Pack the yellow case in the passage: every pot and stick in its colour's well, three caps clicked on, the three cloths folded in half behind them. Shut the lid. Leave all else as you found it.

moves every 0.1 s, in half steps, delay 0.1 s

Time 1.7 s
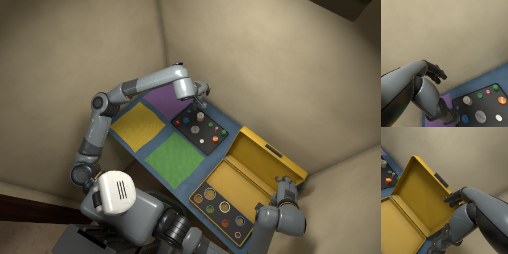C565 R579720284503600505547495588096t517487622i529606623m506607625r482607621e545747212 L508720389500600500446500416077t517501624i528408625m506407625r487460567e410697369

R506442548514502493500e510454506 L494570500500524500500t500499500i500501500m500502500r500499500
R507440549515502492500e514456518 L493574502500524500500t500497500i500502500m500503500r500500499
R507440549515502492500e511456518 L493574502498526499500t500490500i500505500m500506500r500500498
R507440549515504492500 L493574502498526499500t500499500i500501500m500501500r500501500
R505440549515504492500 L494574500500524500500t500503499i500497500m500498500r500500501
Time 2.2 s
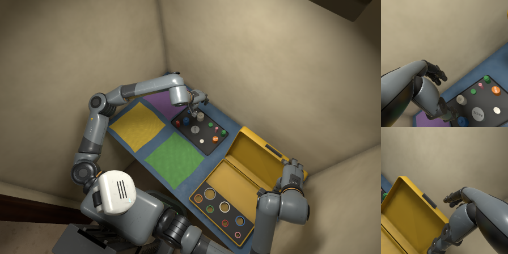C565 R582704297510598517548481586096t517487622i529606623m506607625r482607621e547733214 L507739389500600500428500430062t517492624i527413625m506412625r487460565e402708375

R505440549515502492500 L494572500500524500500
R506442548515502492500 L494572500499526502500
R507442549515502492500 L493574502499526502500t500501500
R507440549515502492500 L492574501500526500500
R506440548515504492500 L493572499498524499500
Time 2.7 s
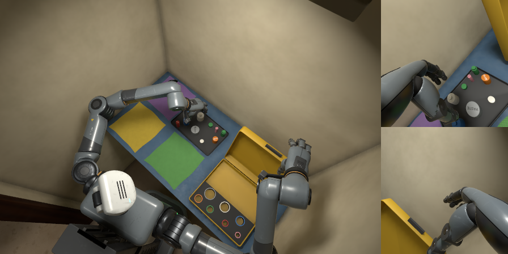C565 R584688311517594529548466581096t517487622i529606623m506607625r482607621e549720219 L505759390499600500414500449071t517497623i528409625m506409625r487460566e396720378

R504444544514504491500 L494566500498522499500
R505452539512502492500 L496560502500520500500
R505460534511502494500 L496550502500518500500
R503472524508502497500 L497536500500512500500
R502480515505500497500 L498524499500508500500
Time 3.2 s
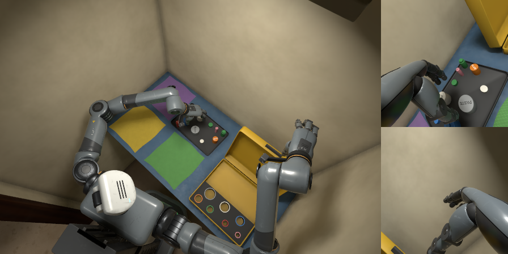C565 R586675322524589538547455576096t517487622i529606623m506607625r482607621e547708224 L504775390500600500406500466071t517497624i528409625m506409625r487460566e393730378

R502488507504500498500 L498512499
hold
R500500500
L500500500
hold
R499500502 L497500500
R497500503 B500500498
